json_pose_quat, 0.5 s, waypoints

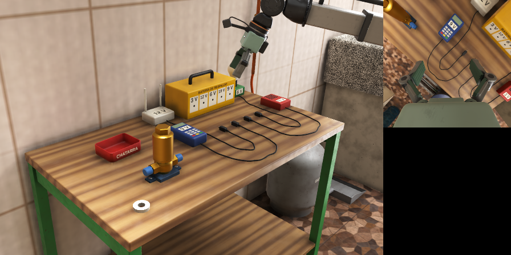R 719 466 241, 29 34 -90, 70 -71 -4, 96. Camera -34 1407 602, 64 -64 -42, -70 -71 2
{"arm": {"position": [0.719, 0.466, 0.241], "rotation": [0.105, -0.904, -0.364, -0.200], "gripper": 0.096}}

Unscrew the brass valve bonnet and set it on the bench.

{"arm": {"position": [0.706, 0.682, 0.224], "rotation": [0.160, -0.817, -0.458, -0.311]}}
